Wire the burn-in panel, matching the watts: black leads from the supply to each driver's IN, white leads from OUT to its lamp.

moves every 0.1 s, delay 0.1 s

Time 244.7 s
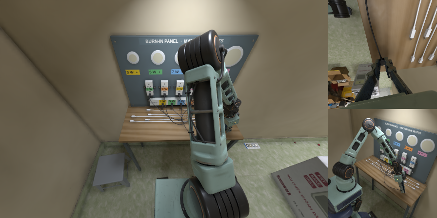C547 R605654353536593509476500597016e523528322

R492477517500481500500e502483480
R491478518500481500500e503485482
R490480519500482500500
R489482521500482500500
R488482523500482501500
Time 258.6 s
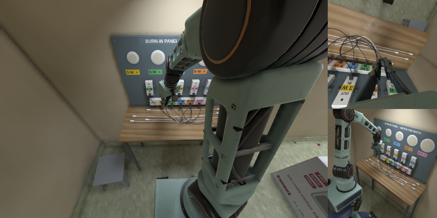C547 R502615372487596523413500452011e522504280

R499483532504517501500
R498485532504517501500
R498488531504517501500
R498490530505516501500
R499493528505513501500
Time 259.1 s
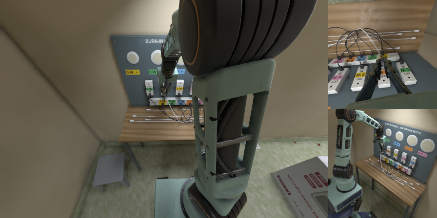C547 R502606389495595531402500482011e516507286

R499495526505510501500
R499498521503505500500
R499500514e491506509
R500500507
hold
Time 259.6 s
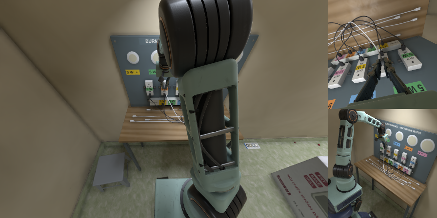C547 R501604402499593537400500497011e510511293

R500499500
hold
hold
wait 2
R501500503
R502500507
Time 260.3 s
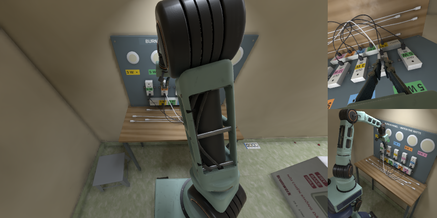C547 R501604402499593537400500497011e510511293

R501501509
R500501509
R500500509
R500500509
R500500509
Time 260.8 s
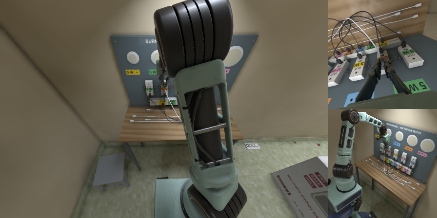C547 R502604406499593536400500497011e509513297

hold
hold
hold
R500501509
R500501512
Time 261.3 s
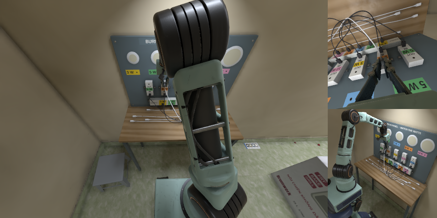C547 R502604407499593536400500497011e509514298

R500501514
R500501515
R500501513
hold
hold
R500501511
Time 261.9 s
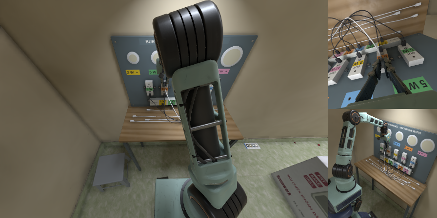C546 R501604409499594535400500497011e508515301

R500501506
R500501500
R500501499
hold
R500500499
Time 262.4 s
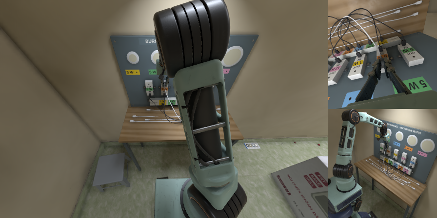C547 R502604407499593537400500497011e509513297

hold
hold
hold
R500500499500500500510
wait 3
R500496498
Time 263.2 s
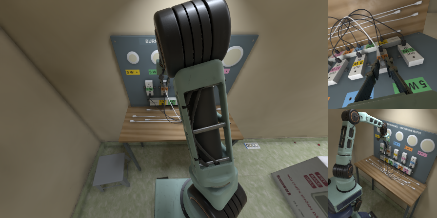C547 R502604407499593538400500497021e509513297

R501488495
R506480492500502500500
R514475490499503500500
R527477491498505500503
R540483493498508500500
